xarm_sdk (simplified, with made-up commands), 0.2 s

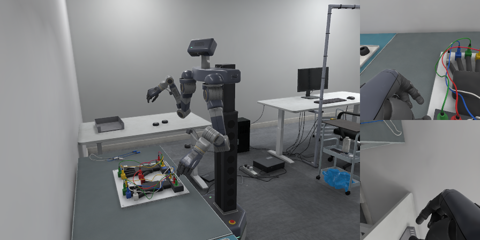R 322 -446 1075, 20 -61 -77, 95 31 0, 12, tips 15 28 124, 15 65 126, 6 44 74, -10 40 67, -21 39 60. L 402 505 879, 24 -36 -90, -83 -56 0, 11, tips 15 -28 124, 15 -65 125, 6 -44 74, -10 -40 66, -22 -39 59. Base. Camera 773 1620 1451, -31 -92 -25, -94 33 -4
right.set_servo_cartesian([321.9, -446.1, 1074.7, 179.6, 40.0, 107.9])
right.set_gripper_position(104)
right.move_thumb(15.0, 27.8, 124.3)
right.move_index(15.4, 65.0, 125.6)
right.move_middle(6.2, 44.2, 74.5)
right.move_ring(-10.1, 40.1, 66.6)
right.move_little(-21.2, 38.8, 59.5)
left.set_servo_cartesian([402.1, 504.8, 878.5, 180.0, -25.5, -55.7])
left.set_gripper_position(98)
left.move_thumb(14.9, -28.5, 124.5)
left.move_index(15.1, -65.0, 125.5)
left.move_middle(5.9, -44.1, 73.8)
left.move_ring(-9.6, -40.0, 65.6)
left.move_little(-21.7, -39.2, 59.4)
base.move(0.0, 0.0, 0.0)

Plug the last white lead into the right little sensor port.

right.set_servo_cartesian([322.1, -446.1, 1074.7, 179.6, 40.0, 107.9])
right.move_thumb(15.0, 28.0, 124.3)
right.move_index(14.5, 65.4, 124.9)
right.move_middle(6.1, 44.0, 74.2)
right.move_ring(-10.1, 40.1, 66.3)
right.move_little(-21.0, 38.7, 59.5)
left.set_servo_cartesian([400.7, 507.5, 880.7, 180.2, -23.4, -54.3])
left.move_thumb(15.0, -28.0, 124.5)
left.move_index(14.9, -65.0, 125.4)
left.move_middle(5.8, -44.1, 73.9)
left.move_ring(-9.7, -39.9, 65.6)
left.move_little(-21.6, -39.1, 59.4)
base.move(-0.1, 0.2, 0.0)
